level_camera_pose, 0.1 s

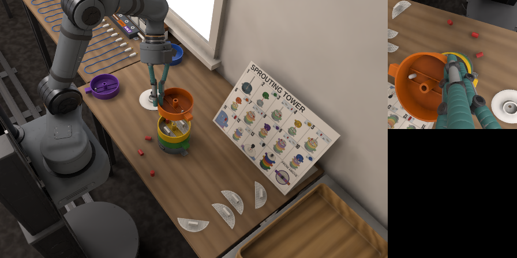R -61 859 748, 5 85 -53, -99 -2 -12, 8. Base. Camera 1092, 6 80 60, 100 -8 0
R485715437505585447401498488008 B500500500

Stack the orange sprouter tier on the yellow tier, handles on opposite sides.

R485717437505585447401498487000
